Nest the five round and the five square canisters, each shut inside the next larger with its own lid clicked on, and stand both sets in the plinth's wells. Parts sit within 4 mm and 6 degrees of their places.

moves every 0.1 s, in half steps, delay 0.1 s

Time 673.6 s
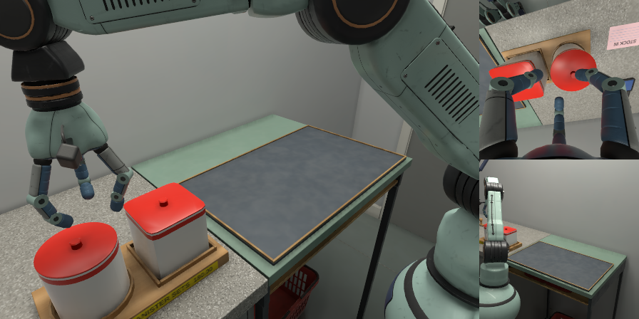C528 R446565339502600499400502501058t500463646i532519647m468519647e532499347

R541482500
R521490501
hold
hold
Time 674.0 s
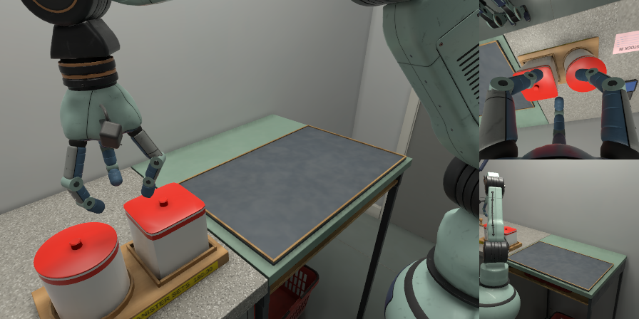C528 R456561340502600499400502501059t500463646i532519647m468519647e542491348

hold
hold
hold
hold
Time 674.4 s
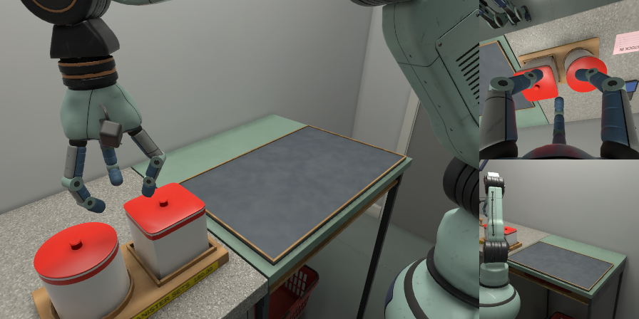C528 R456561340502600498400502501059t500463646i532519647m468519647e542491348

hold
hold
hold
hold
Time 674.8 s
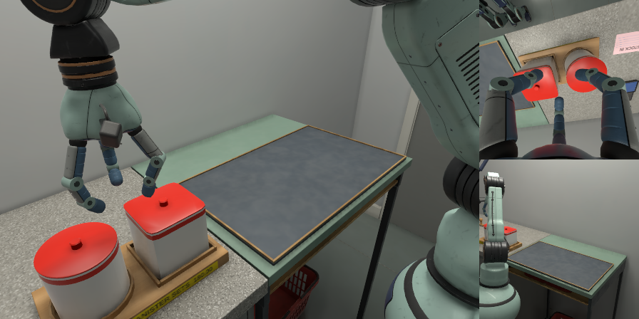C528 R456561340502600498400502501059t500463646i532519647m468519647e541491348

hold
hold
hold
hold
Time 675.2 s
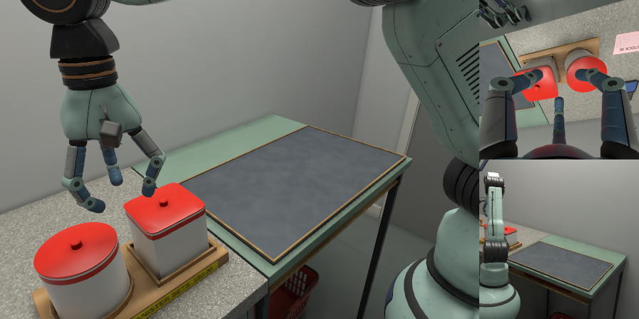C528 R456561340502600498400502501059t500463646i532519647m468519647e541491348

done
